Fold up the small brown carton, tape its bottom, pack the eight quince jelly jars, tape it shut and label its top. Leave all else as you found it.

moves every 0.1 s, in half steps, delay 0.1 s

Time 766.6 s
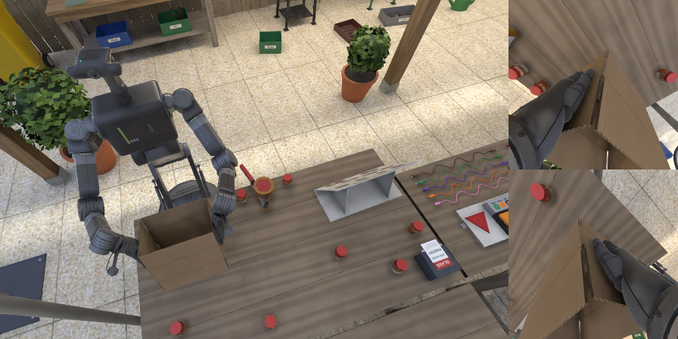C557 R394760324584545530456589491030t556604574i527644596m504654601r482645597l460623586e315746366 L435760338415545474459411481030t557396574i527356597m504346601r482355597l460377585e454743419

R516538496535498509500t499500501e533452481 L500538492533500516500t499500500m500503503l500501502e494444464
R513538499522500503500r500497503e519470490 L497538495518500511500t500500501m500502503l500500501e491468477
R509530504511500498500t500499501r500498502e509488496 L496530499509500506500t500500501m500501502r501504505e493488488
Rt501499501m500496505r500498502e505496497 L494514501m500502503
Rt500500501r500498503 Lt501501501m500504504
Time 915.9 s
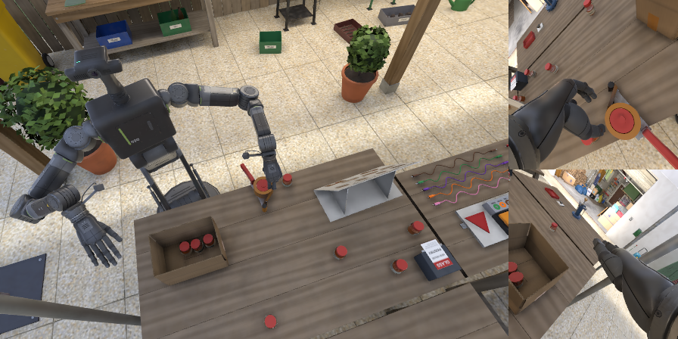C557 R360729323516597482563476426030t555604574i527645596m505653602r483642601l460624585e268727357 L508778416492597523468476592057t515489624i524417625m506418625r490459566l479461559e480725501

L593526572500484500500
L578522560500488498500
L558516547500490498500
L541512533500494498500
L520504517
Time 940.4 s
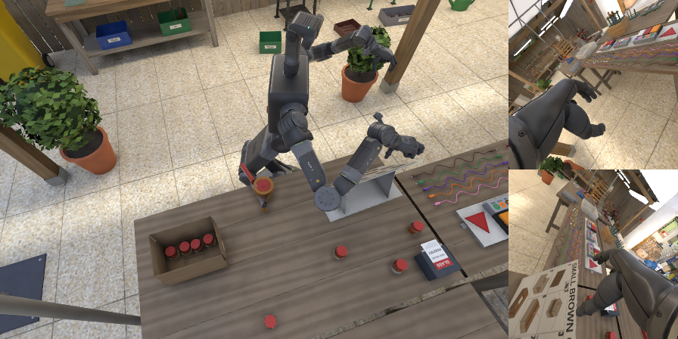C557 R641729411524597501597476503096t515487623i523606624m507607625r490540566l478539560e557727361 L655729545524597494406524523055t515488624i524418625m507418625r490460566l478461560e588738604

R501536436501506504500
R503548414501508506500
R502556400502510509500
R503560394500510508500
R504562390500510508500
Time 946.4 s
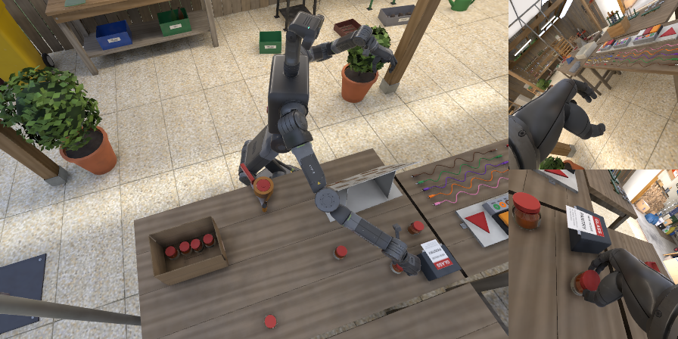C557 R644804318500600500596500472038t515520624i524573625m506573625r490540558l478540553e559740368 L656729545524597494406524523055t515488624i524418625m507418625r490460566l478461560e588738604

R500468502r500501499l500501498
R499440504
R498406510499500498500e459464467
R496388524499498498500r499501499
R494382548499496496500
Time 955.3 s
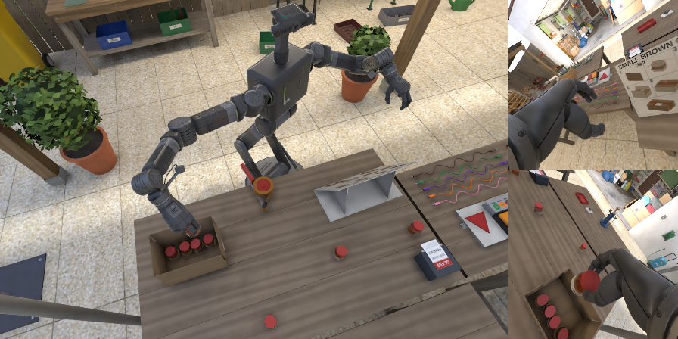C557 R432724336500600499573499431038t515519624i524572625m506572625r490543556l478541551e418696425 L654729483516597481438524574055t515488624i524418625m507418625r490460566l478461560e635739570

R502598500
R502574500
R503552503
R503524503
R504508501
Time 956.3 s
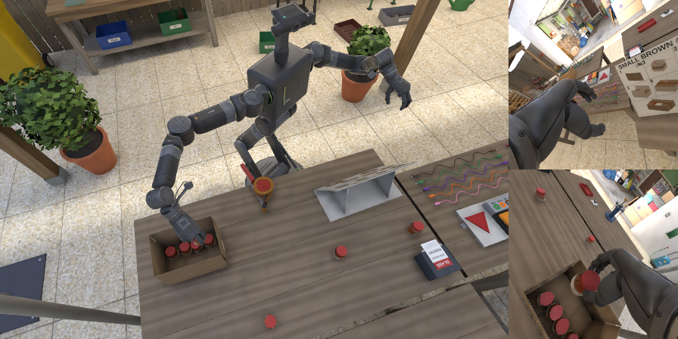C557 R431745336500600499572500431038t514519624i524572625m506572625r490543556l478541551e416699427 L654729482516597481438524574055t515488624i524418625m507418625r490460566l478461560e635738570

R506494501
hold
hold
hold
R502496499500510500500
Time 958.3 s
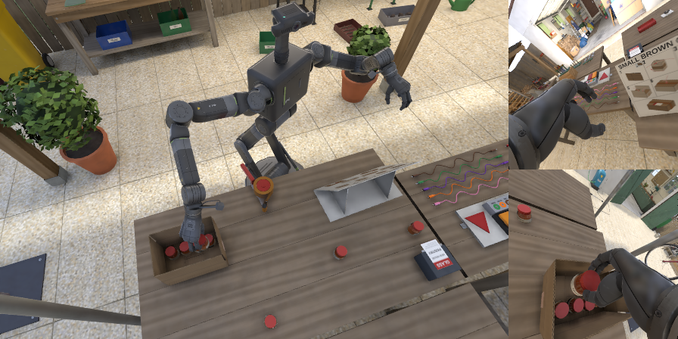C557 R433761334500600500478500402038t514519624i524572625m506572625r490543556l478541551e419682428 L654729482516597481438524574055t515488624i524418625m507418625r490460566l478461560e635738570

R517586498
R515580499
R512574501
R508568502
R504562501t503521496i499489498
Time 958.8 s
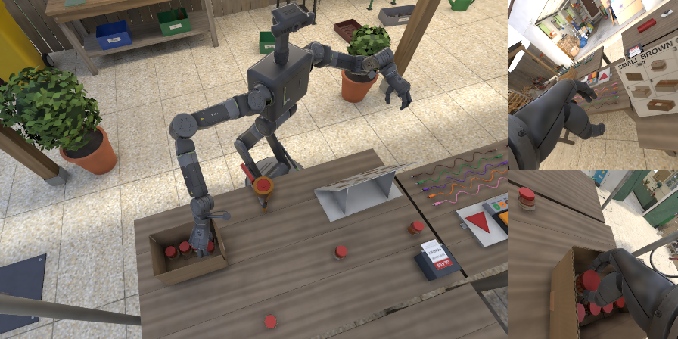C557 R436781333501600500478500403038t514519624i524572625m506573625r490543556l478541551e423689420 L654729482516597481438524574055t515488624i524418625m507418625r490460566l478461560e635738570

R502558500
R504556501
R502554500
R502548500
R502540500
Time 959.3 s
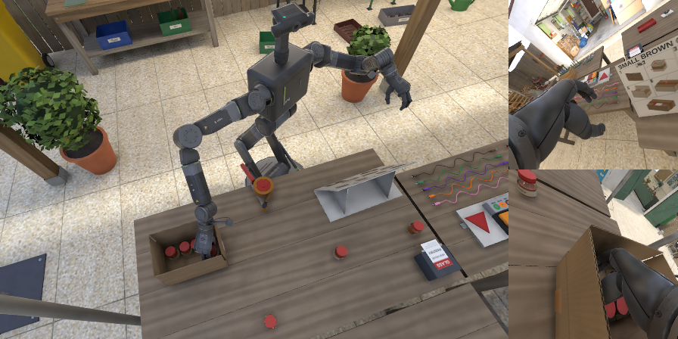C557 R436796333501600500478500403038t515519625i524572626m506572625r490543556l478541551e426696415 L654729482516597481438524574055t515488624i524418625m507418625r490460566l478461560e635738570

R502530500
R502520500
R501508502
hold
hold
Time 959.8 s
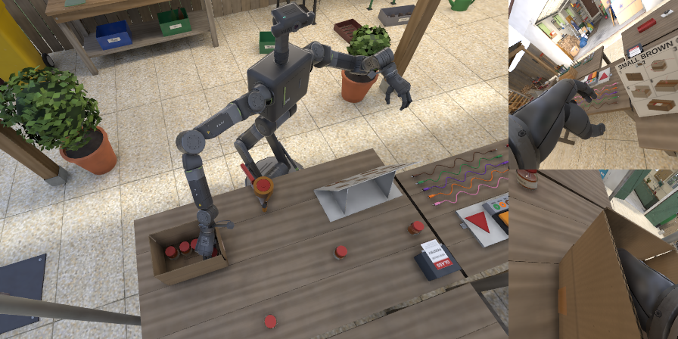C557 R436801333501600500478500403038t515519625i524572626m506572625r490543556l478541551e427699413 L654729482516597481438524574055t515488624i524418625m507418625r490460566l478461560e635738570

hold
R502498500t500510498i499495499m500495499
Rt499500500i500499500m500499500
Rt500499500i500501500m500501500
Rt500499500i500502500m500502500
Rt501499500i500503500m500502500
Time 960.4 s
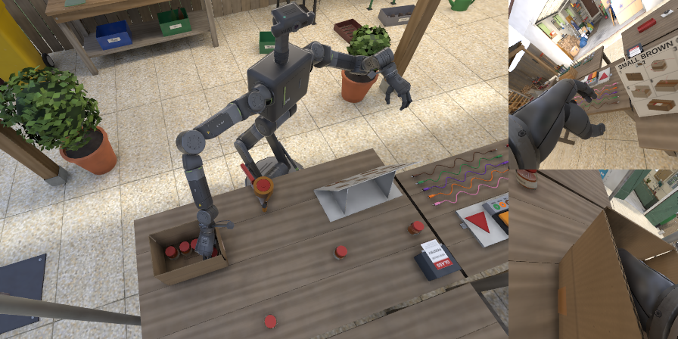C557 R436801333501600500478500403042t515517625i524574626m506574625r490543556l478541551e427699413 L654729482516597481438524574055t515488624i524418625m507418625r490460566l478461560e635738570

Rt500498500i500503500m500503500
Rt500494500i500508500m500507500r500499504l500500502
Rt500495500i500506500r500499503l500499503
Rt500497500r500498507l501498506
Rr500499504l500499503
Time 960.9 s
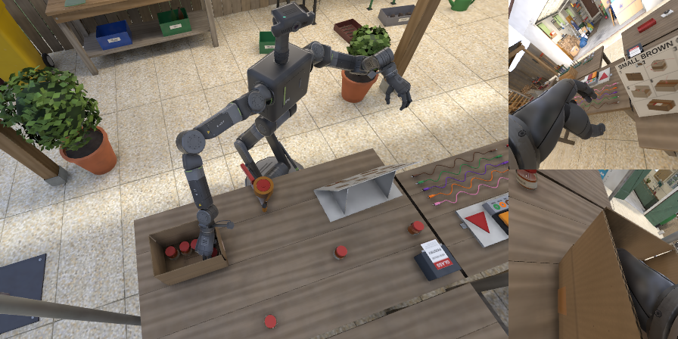C557 R437801333501600500478500403055t515511625i524582626m506581625r490541560l478540554e427699413 L654729482516597481438524574055t515488624i524418625m507418625r490460566l478461560e635738570

Rl500500502
Rr500500502l500500502
hold
Rr500500502
Rr500500502l501500502
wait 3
R500498500
hold
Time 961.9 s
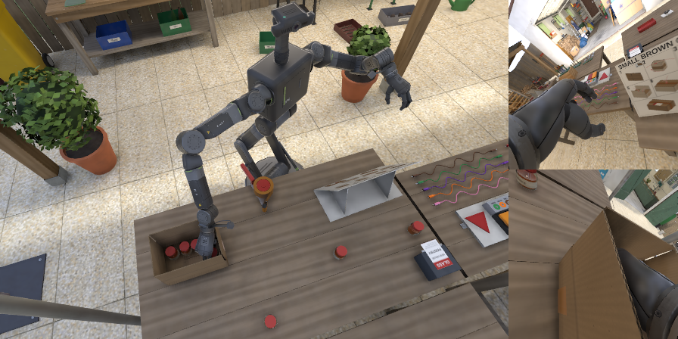C557 R437801333501600500478500403055t515511625i524582626m506582625r490541566l479540559e427699413 L654729482516597481438524574055t515488624i524418625m507418625r490460566l478461560e635738570

hold
hold
R501480502t500499500i500501500m500501500
R501460502
R501438502m500501500
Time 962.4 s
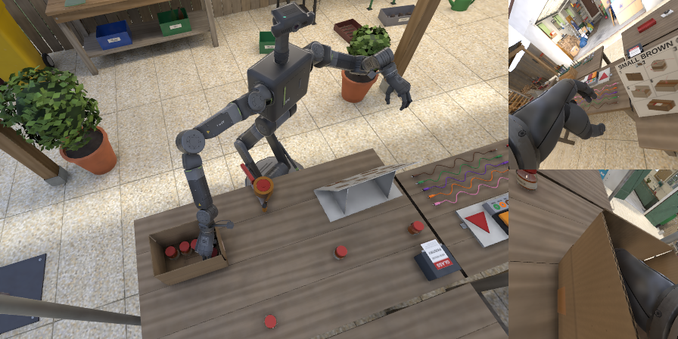C557 R436798333500600500478500403056t515511625i524582626m506582625r490541566l479540559e426697414 L654729482516597481438524574055t515488624i524418625m507418625r490460566l478461560e635738570

R501424502
R500410502
R498402501e478460538
R495398503
R491394502500500500500
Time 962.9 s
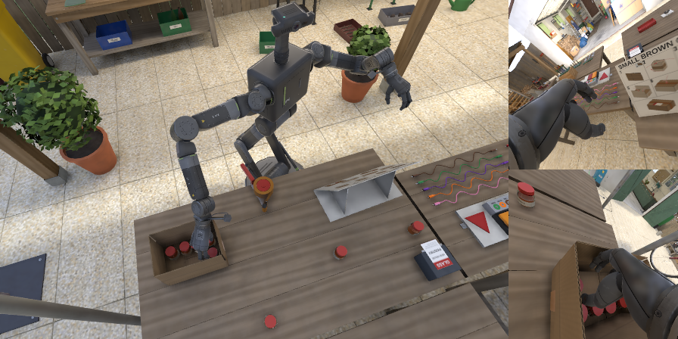C557 R436777333500600500478500403057t515510625i524582626m506583625r490541566l479540559e422688422 L654729482516597481438524574055t515488624i524418625m507418625r490460566l478461560e635738570

R487388503
R489384503500498500500
R509384504500492500500
R540392504500486500500
R584422502500476500500
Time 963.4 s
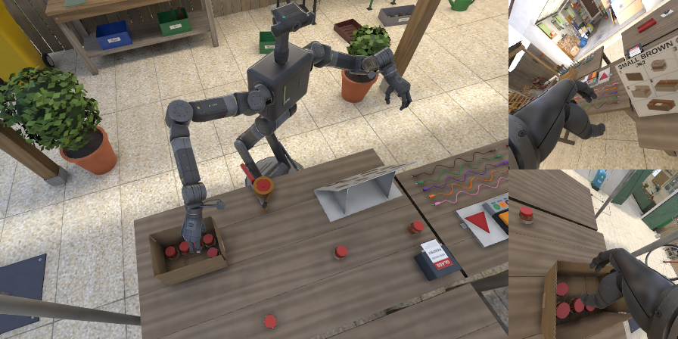C557 R436750334500600500482500402057t515510625i524582626m506583625r490541566l479540559e419679431 L654728483516597481438525574055t515488624i524418625m507418625r490460566l478461560e635738570

R617456500500470500500
R640484499500464500500
R644492500500464500500
R644494500500464500500
R642494502500464500500
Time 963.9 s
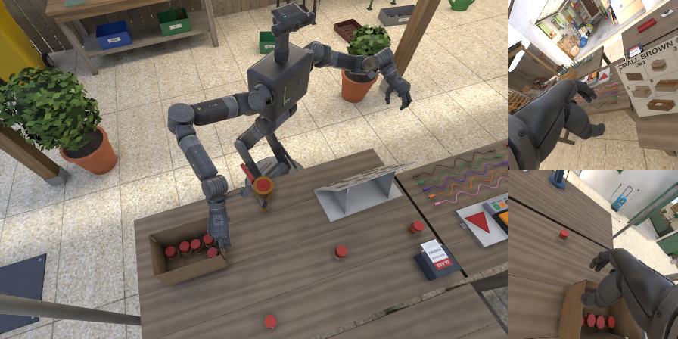C557 R468744334500600500510500401057t515510625i524582626m506583625r490541566l479540559e422683424 L654729482516597481438524574055t515488624i524418625m507418625r490460566l478461560e635738570

R644496502500464500500
R642500502500464498500
R642512502500464498500
R636524500500466500500
R636540500500466500500
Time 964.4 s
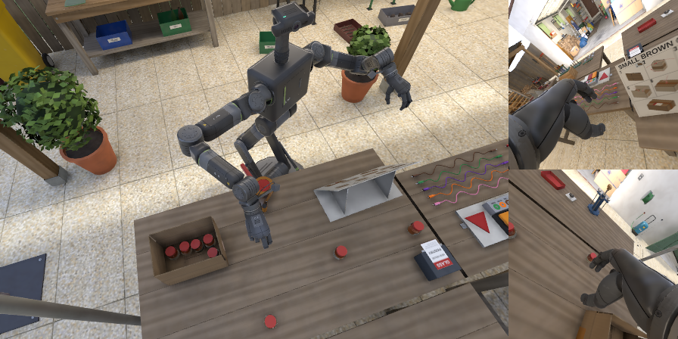C557 R502746334500600500540500408057t515510625i524582626m506583625r490541566l479540559e432700408 L654729482516597481438524574055t515488624i524418625m507418625r490460566l478461560e635738570

R632550499500468500500
R627556502500468500500e582582452
R627558502498468500500
R627558502498468500500
R629562505498468500500
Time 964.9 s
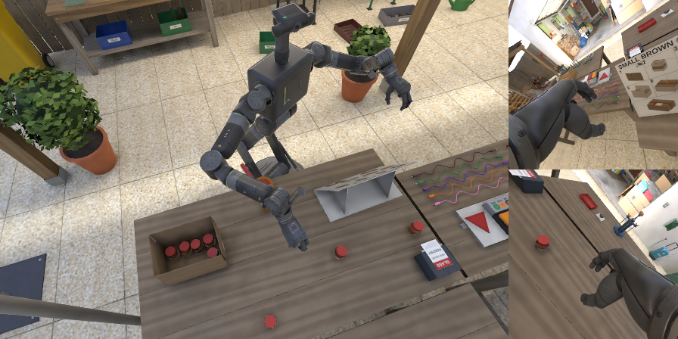C557 R534760334500600500564500423057t515510625i524582626m506583625r490541566l479540559e454721396 L654729482516597481438524574055t515488624i524418625m507418625r490460566l478461560e635739570

R627560504498468500500
R623558501498468500500
R625558502500468498500
R623558503500470498500
R611552502498472500500
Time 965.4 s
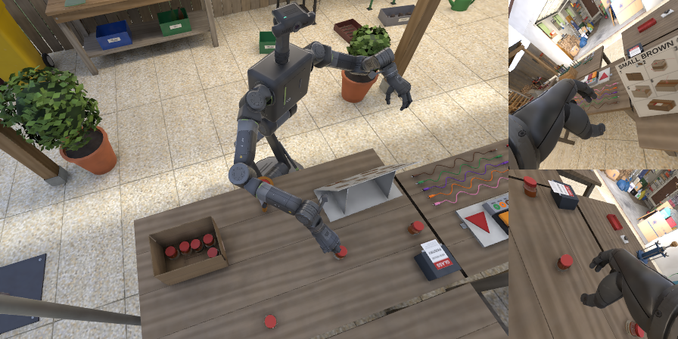C557 R565775334500600501582501443057t515510625i524582626m506583625r490541566l479540559e482733392 L654729482516597481438524574055t515488624i524418625m507418625r490460566l478461560e635738570

R594544502498476500500
R570530501498482500500
R551522502499486498500
R524510502
R508504502
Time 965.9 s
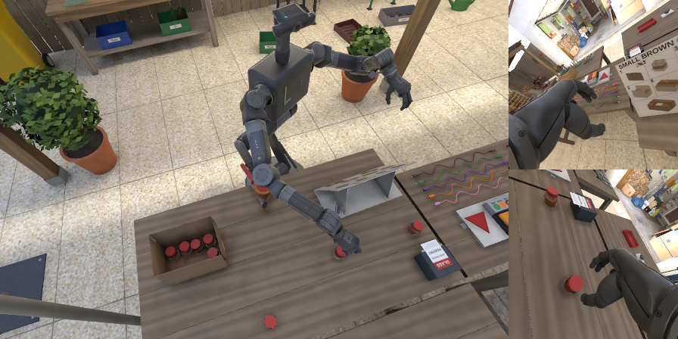C557 R582783334500600500590500456057t515510625i524582626m506583625r490541566l479540559e501735394 L655729482516597481438524574055t515488624i524418625m507418625r490460566l478461560e635738570

hold
hold
hold
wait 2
R496496501
hold
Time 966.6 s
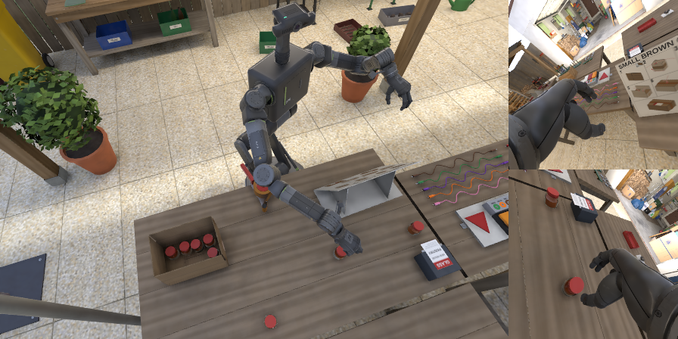C557 R582783334500600500590500456057t515510625i524582626m506583625r490541566l479540559e501735394 L655729482516597481438524574055t515488624i524418625m507418625r490460566l478461560e635738570

hold
R498498501
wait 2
R500514502t500496500i500505500m500504500
R501532502
R503552503
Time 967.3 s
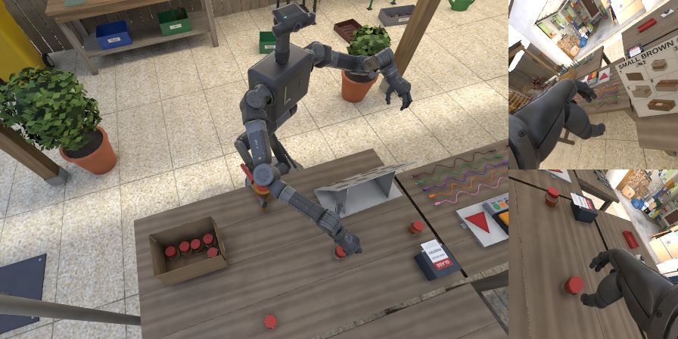C557 R582785334500600500590500456061t515509625i524585626m506585625r490541566l479540559e501736394 L654729482516597481438524574055t515488624i524418625m507418625r490460566l478461560e635738570

R504560501
R503566503m500501500
R500558502
R500544502
R498530501
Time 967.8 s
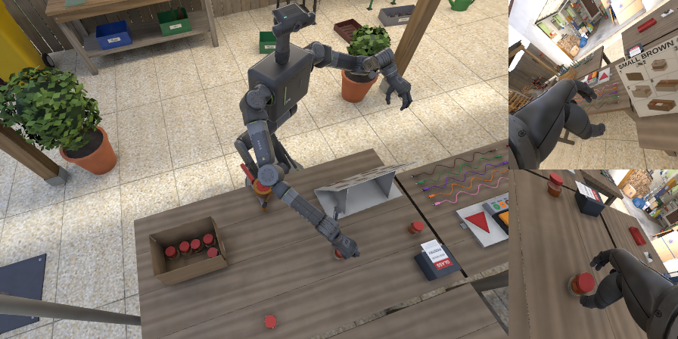C557 R583800334500600500590500456066t515507625i524587626m506587625r490541566l479540559e506740398 L655729482516597481438524574055t515488624i524418625m507418625r490460566l478461560e635738570

R500516502
R498506501
hold
hold
Rt500505500i500496500m500494500
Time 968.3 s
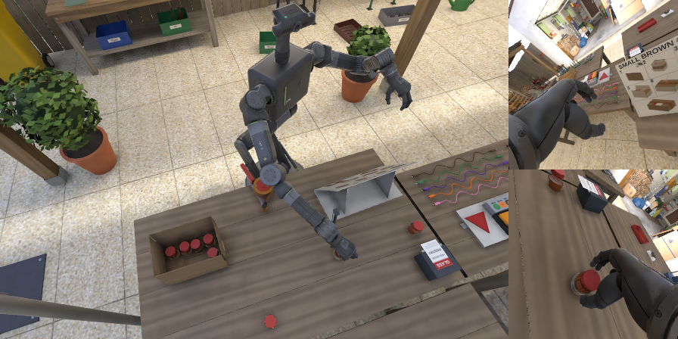C557 R583803334500600500590500456066t515507625i524587626m506587625r490541566l479540559e507741398 L654729482516597481438524574055t515488624i524418625m507418625r490460566l478461560e635738570

Rt500510500i500490500m500489500
Rt500511500i500489500m500488500
Rt500510500i499489500m500488500
Rt500510500i499494500m500495500
Rt500498500i500494500m500501500
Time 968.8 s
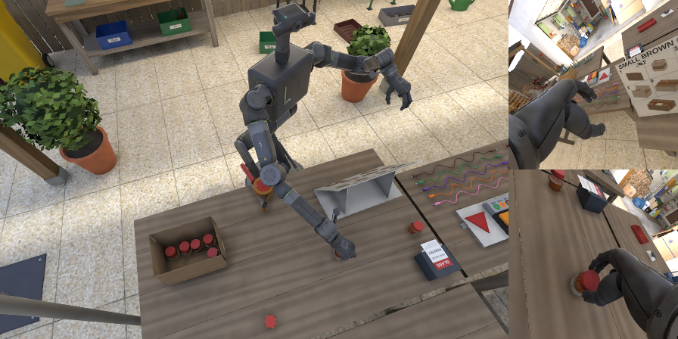C557 R583803334500600500590499456041t515518625i524574626m506574626r490541566l479540559e507741398 L655729482516597481438524574055t515488624i524418625m507418625r490460566l478461560e635738570

Rt500503499i500497499m500497499
Rt501511497i499494498m500492497r500500498l500500498
Rt501515497i499494499m500492498r500500497
Ri499494499l501500497
Rt501514498i499493499m500492499r500500497
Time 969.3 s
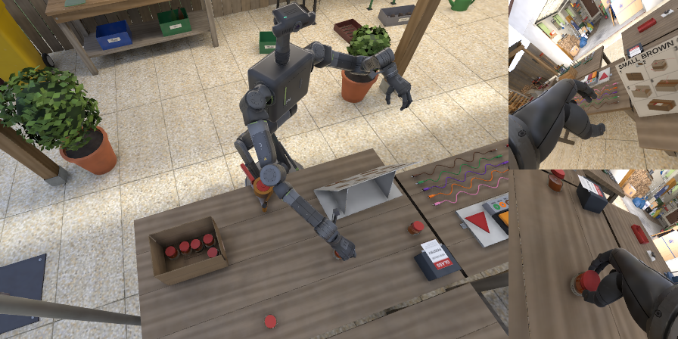C557 R583803334500600500590500456039t515519624i524573625m506573625r490541563l479540557e507741398 L654729482516597481438524574055t515488624i524418625m507418625r490460566l478461560e635738570

Rt501515498i499492499m500492498r500500497l501501498
Rl500500498
R500496502t501516497r500500497l500500498
Rl500500498
R500492502t501517496i499492498m500492497r500501497l500501498
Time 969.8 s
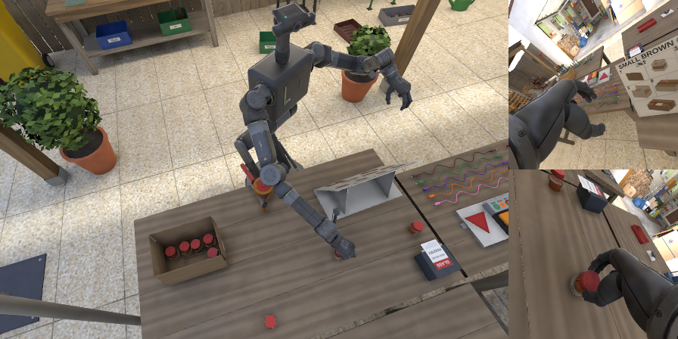C557 R583803334500600500590500456039t515518624i524572626m506573626r490540559l479540554e507741398 L655729482516597481438524574055t515488624i524418625m507418625r490460566l478461560e635738570

R498472501l500501498
R498444501m500491497r500501498l500501498
R497412505t501519496i499491498r500501499e466472479
R494390515t501520496m499490497l500501499e454466476
R486380532499502498500i499490498r499501499e436470476
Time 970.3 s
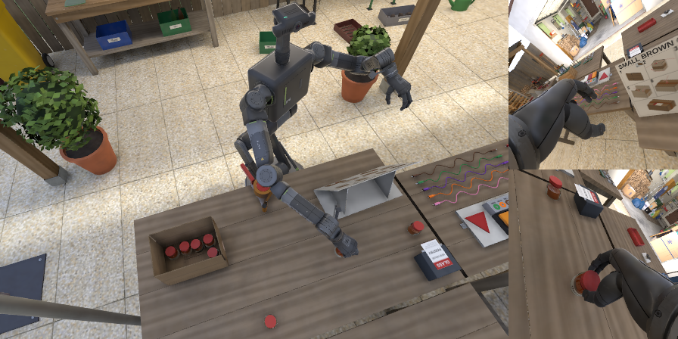C557 R582789335500600499590499456039t515519624i524572625m506573625r490542557l478541551e501737395 L654729482516597481438524574055t515488624i524418625m507418625r490460566l478461560e635738570

R480382549497504495500r499501499e426478482
R472390565496506493500e412482489
R466396578495506488500
R464402586495506488500
R464408588497506489500
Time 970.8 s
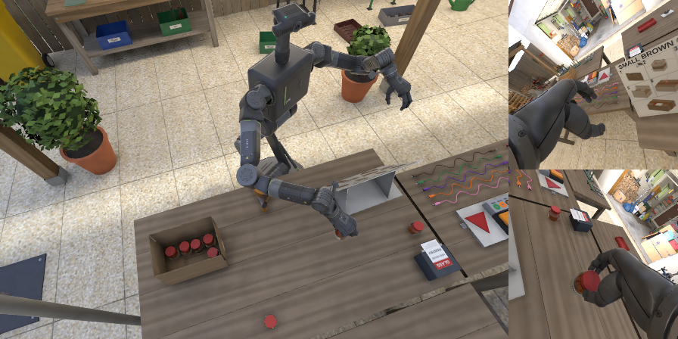C557 R576763351507600495587491452038t515519624i524572625m506573625r489543556l478542551e479732392 L654729482516597481438524574055t515488624i524418625m507418625r490460566l478461560e635738570

R466406588496508491500
R464406590496508491500
R466404588495506488500
R466408586495506488500
R468416579496506491500
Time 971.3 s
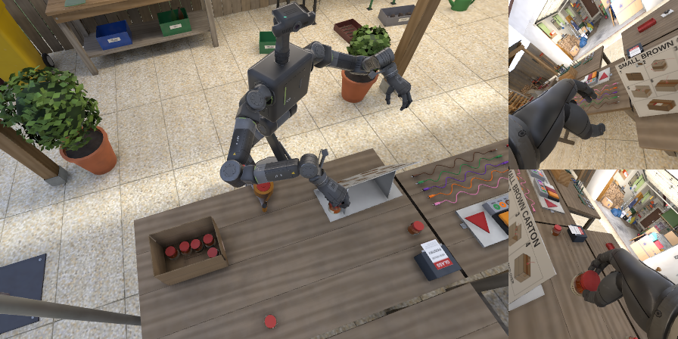C557 R568741372516598489583481447038t515519624i524572625m506573625r489543556l478542551e466726392 L654729482516597481438524574055t515488624i524418625m507418625r490460566l478461560e635738570

R474428566496506493500
R479442551498504493500
R487458536499502496500
R493474521
hold
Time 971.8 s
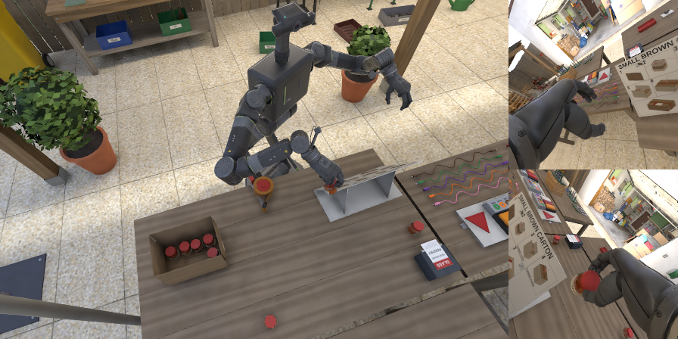C557 R563729383520597486580476445038t515519624i524572625m506573625r489543556l478542551e464722392 L654729482516597481438524574055t515488624i524418625m507418625r490460566l478461560e635738570

R500496502500500500500
hold
hold
B500501498
B500504493
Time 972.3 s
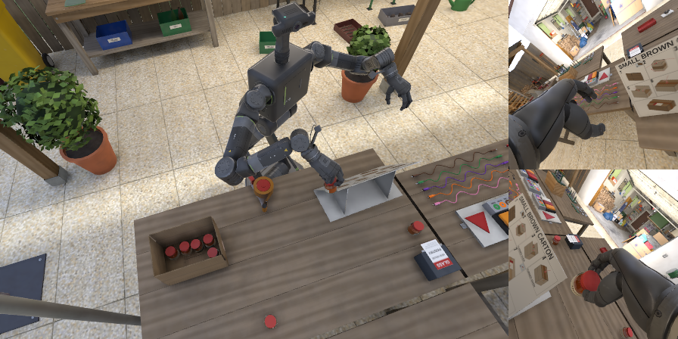C557 R563728383520597486580476445038t515519624i524572625m506573625r489543556l478542551e464722392 L654729482516597481438524575055t515488624i524418625m507418625r490460566l478461560e635738570

B499509484
B498514475
B498518467
B498523459
B498528451
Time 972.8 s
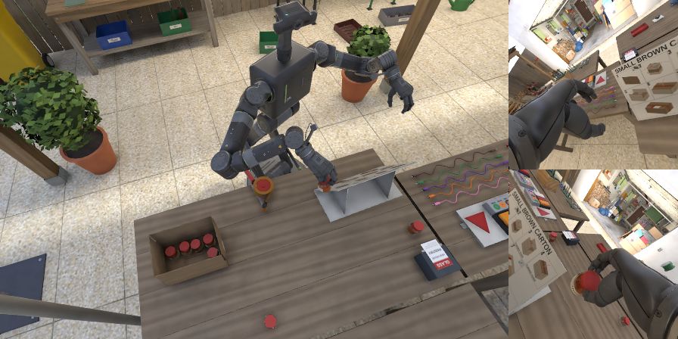C557 R555728386518597485574476438038t515519624i524572625m506573625r489543556l478542551e458722404 L655729476514597480445524580055t515488624i524418625m507418625r490460566l478461560e644738565

B497532444
B497535438
B497538432
B498540427
B498543422
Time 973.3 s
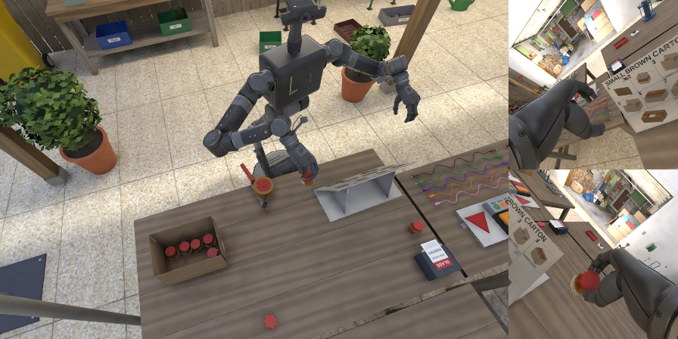C557 R538728396515597481558476423038t515519624i524572625m506573625r489543556l478542551e447722435 L656729461509597477465524590055t515488624i524418625m507418625r490460566l478461560e665738550

B498546418
B497548415
B497548414
B497549413
B498548413
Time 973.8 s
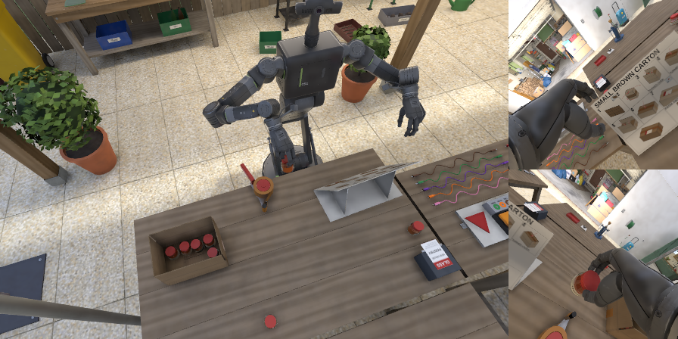C557 R520728414508597477533476409038t515519624i524572625m506573625r489543556l478542551e444722479 L651729441502597476493524597055t515488624i524418625m507418625r490460566l478461560e687738523

B498549412
B498547415
B497547417
B497544422
B497542426
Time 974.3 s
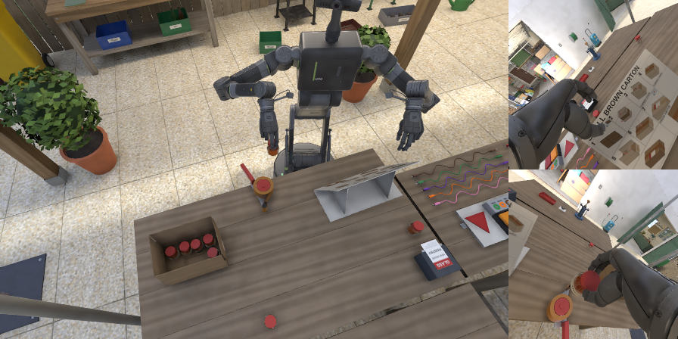C557 R507728437501597476504476403038t515519624i524572625m506573625r489543556l478542551e455722522 L641729423494597476523524594055t515488624i524418625m507418625r490460566l478461560e699738491

Rt500520496m501490497 B498539429
B498536435
B498533441
B497529447
R500498502 B498524456
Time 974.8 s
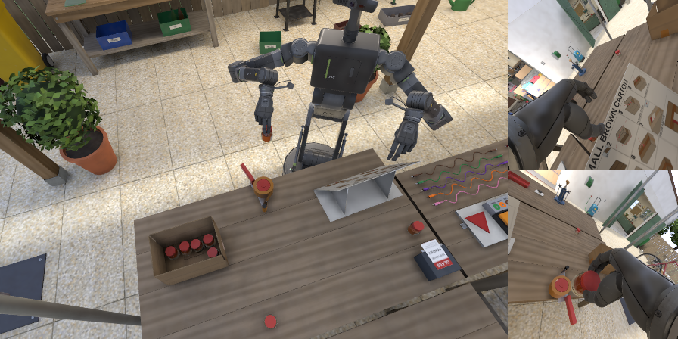C557 R503728456495597476482476405039t514519624i524572625m507573625r489543556l478542551e471722550 L630729412489597478543524587055t515488624i524418625m507418625r490460566l478461560e702738465

B498520463
B498516472
Rt503521496 B498511480
B499506489
hold
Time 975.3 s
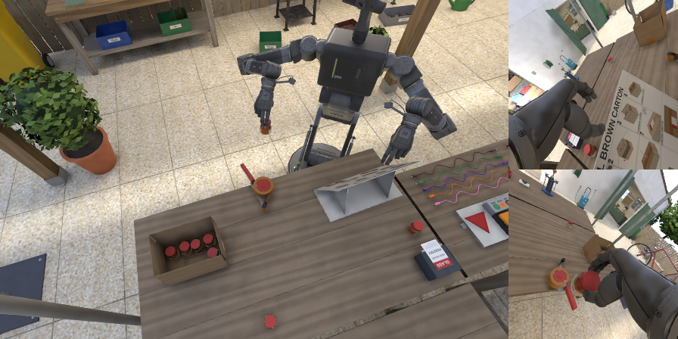C557 R502728464493597477473476407039t514519624i524572625m507573625r489543556l478542551e479722562 L625729408487597479551524582055t515488624i524418625m507418625r490460566l478461560e701738455

hold
hold
hold
hold
hold
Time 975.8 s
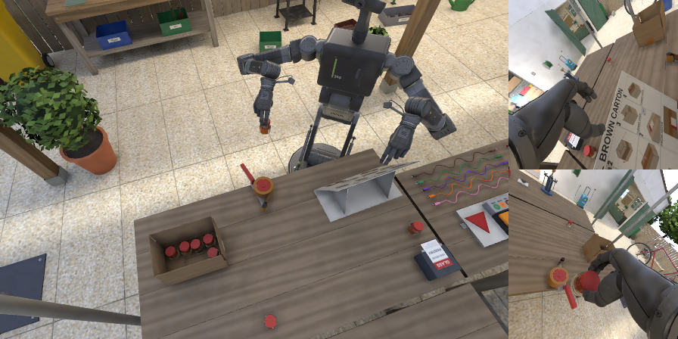C557 R501729464493597477473476407039t515519624i524572625m507573625r489543556l478542551e479722561 L624729409487597479551524582055t515488624i524418625m507418625r490460566l478461560e701738455

L517514488502498500500t500501500i500499500m500499500
L534532471504494499500
L553556451507490498500
L566568440507486496500
L577580430509484496500
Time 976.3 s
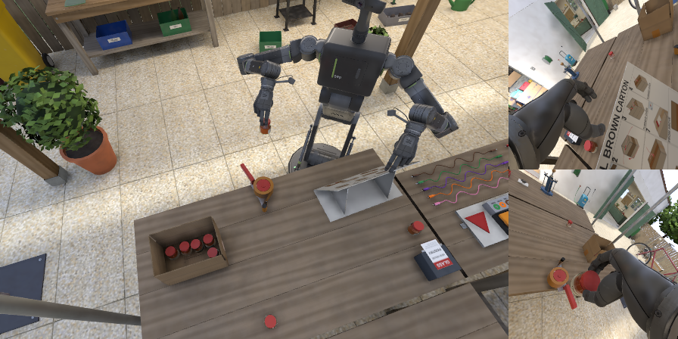C557 R502729464493597477473476407039t515519624i524572625m507573625r489543556l478542551e479722561 L633738400490598483547520586057t515489624i524417625m507417625r490460566l478461560e707740460

L580580427509484496500
L580584425509484496500
Rt503521495m499490497 L580584425509484496500
L580582427509484496500
L580582427510484494500
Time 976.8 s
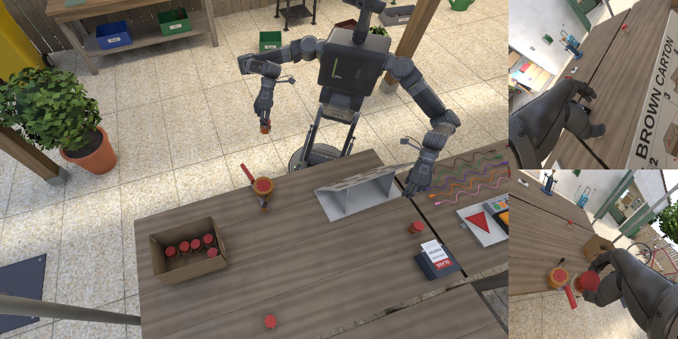C557 R502729464493597477473476407038t515519624i524572625m506573625r489543556l478542551e479722561 L653759382495599491535511593057t515489624i524417625m507417625r490460566l478461560e711742465

L578584426510484494500
L576582426509484496500
L570574433507486496500
L559562444505488497500
L545546458505492497500
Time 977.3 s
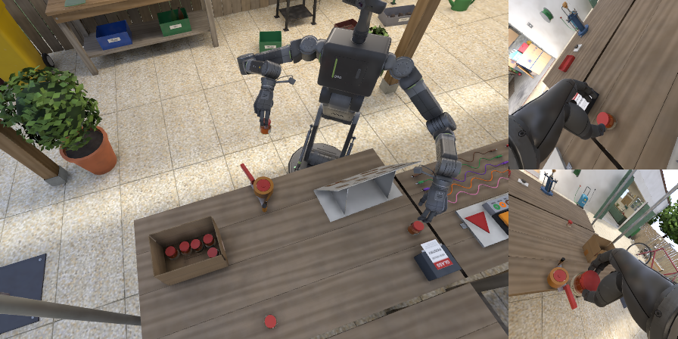C557 R502729464493597477473476407038t516519624i524572625m506573625r489543556l478542551e479722561 L671779365499600498524502597057t515489624i524417625m507417625r490460566l478461560e705744461

L530532470503494497500
L516514485500496498500
hold
L500496502
hold
